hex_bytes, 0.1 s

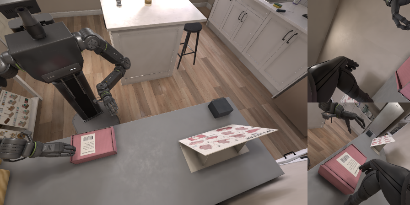R -400 725 170, -2 100 -2, 96 3 26, 81, tips 13 -10 103, 18 88 105, 3 90 106, -11 89 102, -24 87 86. L -185 717 379, 55 47 -69, -13 87 48, 81, tips 13 10 103, 18 -89 104, 4 -89 105, -10 -90 102, -23 -87 86. Base. Camera 1689, 6 84 55, 100 -7 0

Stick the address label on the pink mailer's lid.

8246F77CB80F803801000800800800800800800800800800800800800800800800800800800800800800000800800800800800800800800800800800800800800800800800800
